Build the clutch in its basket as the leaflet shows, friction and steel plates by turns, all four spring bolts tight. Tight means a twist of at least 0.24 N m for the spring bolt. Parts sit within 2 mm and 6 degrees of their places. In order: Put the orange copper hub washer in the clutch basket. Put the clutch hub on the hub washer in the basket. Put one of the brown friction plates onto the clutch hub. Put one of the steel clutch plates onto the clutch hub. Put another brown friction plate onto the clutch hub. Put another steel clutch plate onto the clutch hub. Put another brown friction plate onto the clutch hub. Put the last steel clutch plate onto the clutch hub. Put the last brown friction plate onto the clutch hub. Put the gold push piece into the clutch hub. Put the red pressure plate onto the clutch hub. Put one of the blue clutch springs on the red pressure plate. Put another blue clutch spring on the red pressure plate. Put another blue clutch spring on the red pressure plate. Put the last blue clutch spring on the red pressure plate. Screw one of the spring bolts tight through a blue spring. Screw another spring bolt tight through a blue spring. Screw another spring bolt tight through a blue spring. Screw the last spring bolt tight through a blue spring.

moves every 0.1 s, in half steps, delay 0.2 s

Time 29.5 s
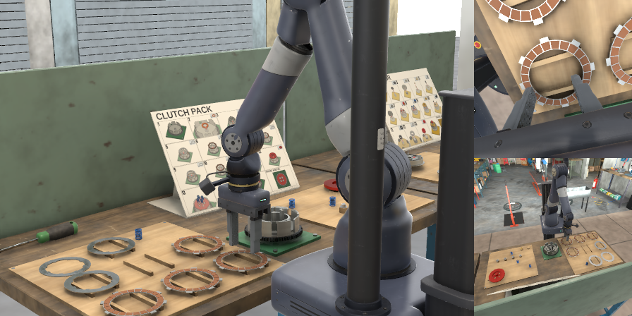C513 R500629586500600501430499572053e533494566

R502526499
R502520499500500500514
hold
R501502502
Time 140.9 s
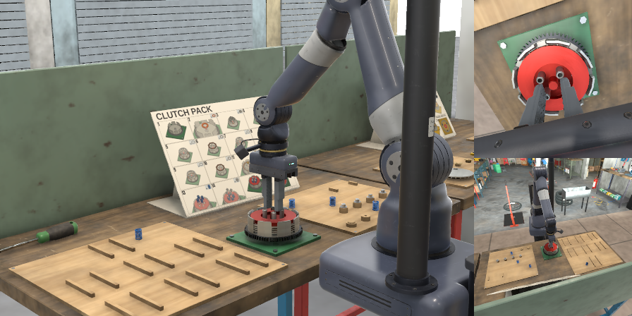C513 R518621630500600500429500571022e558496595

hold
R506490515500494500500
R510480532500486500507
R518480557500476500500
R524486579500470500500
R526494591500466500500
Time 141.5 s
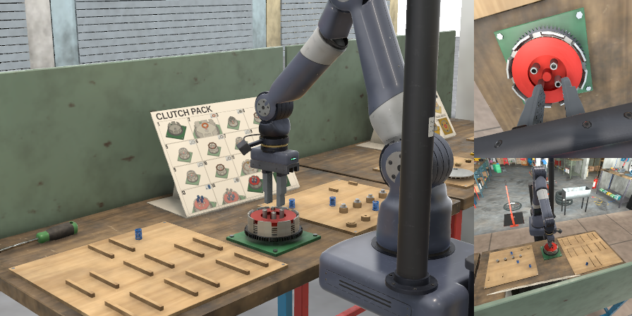C513 R519618635500600500424500565029e559496596

R526496597500464500500
R528498594502464499500
R529502594502464499500
R528506594502464499500
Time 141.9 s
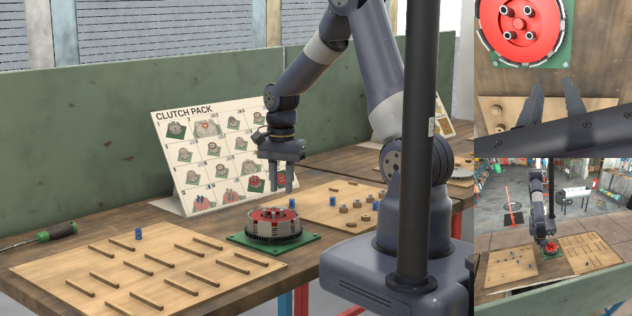C513 R525617657500600500409500541029e560500607

R527512593500466500500
R525524587500466500500
R524536579502466499500
R516540552503474501500
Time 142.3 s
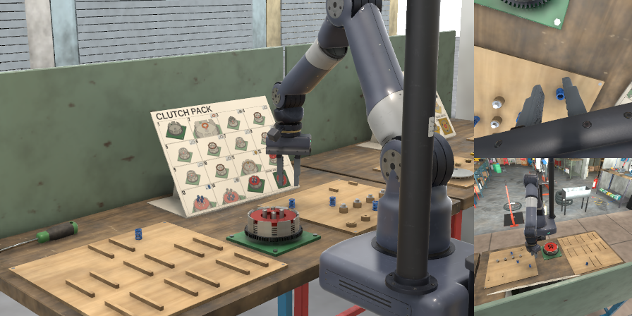C513 R531620677500600499401500515029e560507620

R509536522503482501500
R502520506
R502506499
hold
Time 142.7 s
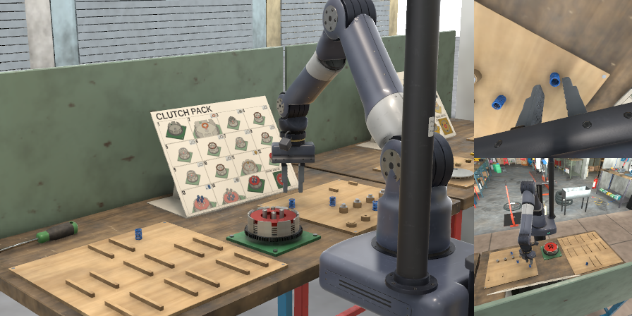C513 R534627684500600500400500501029e560512627

R502498499500500500500
hold
hold
hold
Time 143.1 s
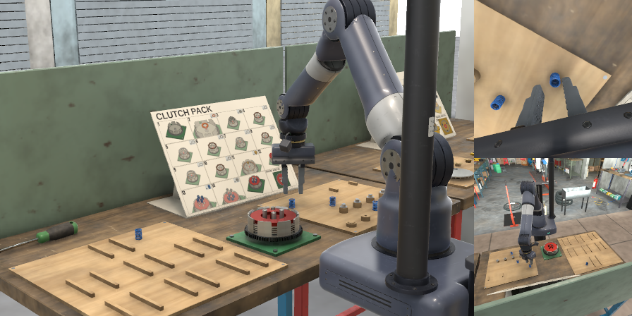C513 R534627685500600500400500501029e560512627

hold
R501498497
R500498496
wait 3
R500504506
R498508511
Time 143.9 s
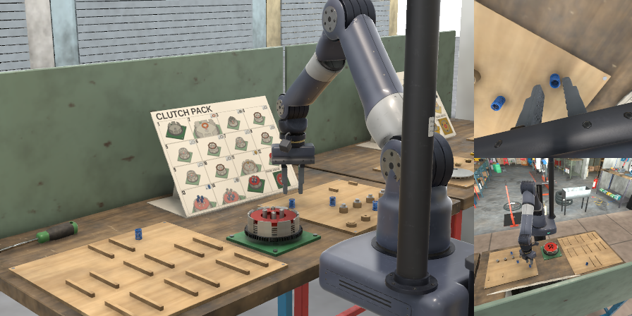C513 R534627684500600500400500501029e560512627

R499514509
R501516502
R500522500
R502524499
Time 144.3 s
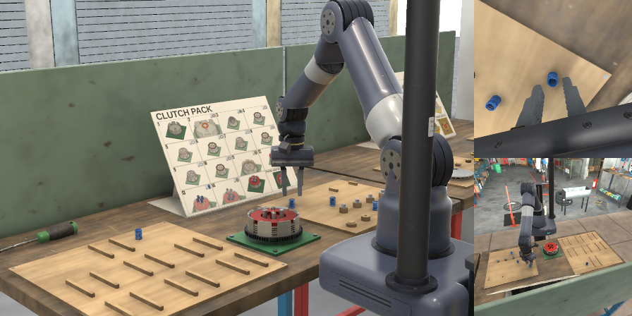C513 R533630686500600500400500501029e559514629

R501516497
hold
hold
R502498499500500500494
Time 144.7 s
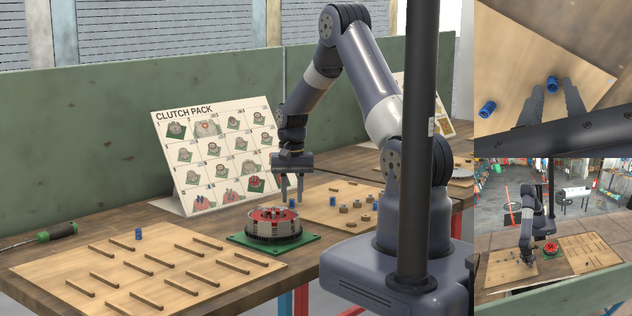C513 R533634686500600500400500501029e558516631

hold
R502500499500500500494
R502500499500500500494
R502498499500500500494
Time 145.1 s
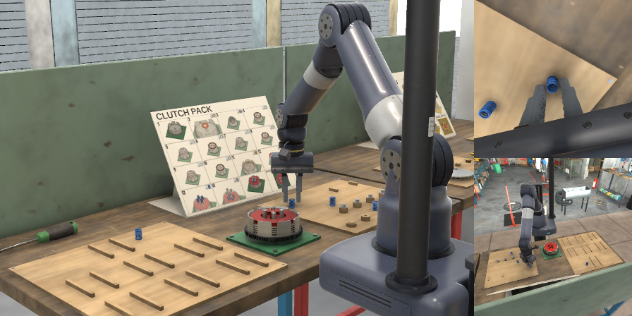C513 R533634686500600500400500501020e558516631

R502498499500500500494
hold
R499498498501500502494
hold
R502498499
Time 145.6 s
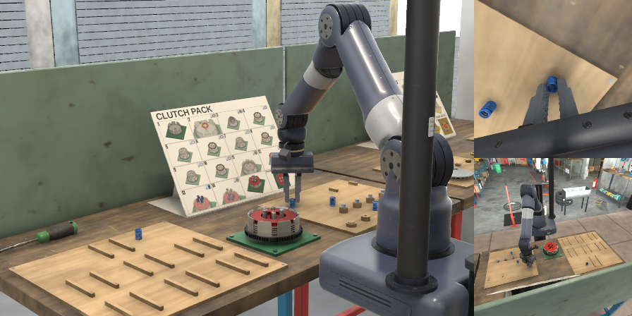C513 R533634686500600500400500501016e558516631

hold
hold
hold
R501478497
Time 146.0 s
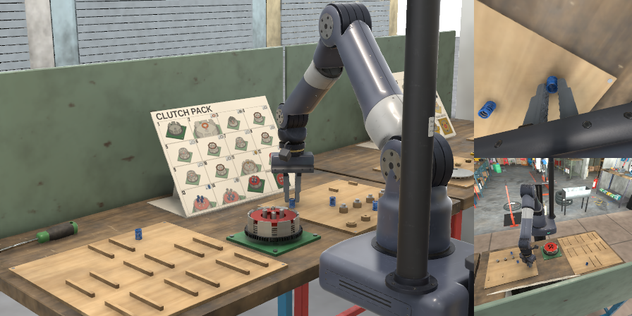C513 R533634686500600500400500501016e558516631

R500456494
R494434479
R489422461
R485428437
R479446418
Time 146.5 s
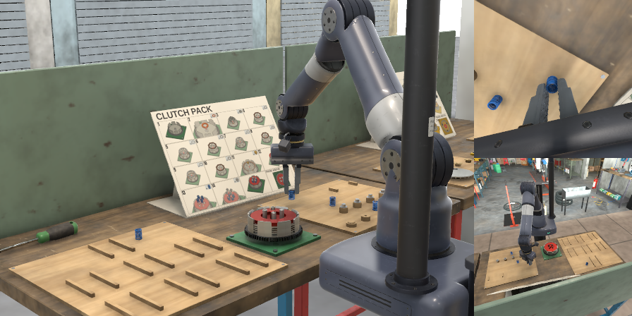C513 R532623683500600501400500501016e560508622

R475468407
R473482401
R473492401
R471498402
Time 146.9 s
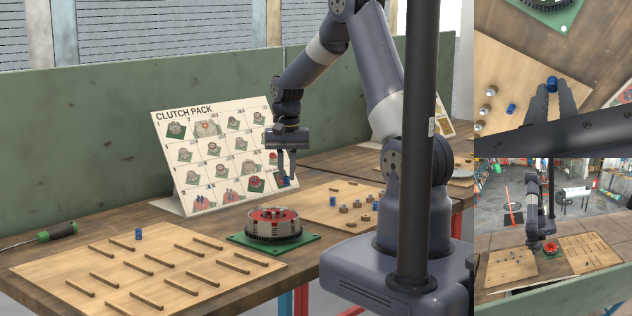C513 R528614668500600501400500501016e561501611

R473502401
R476504409
R482508430
R486510452
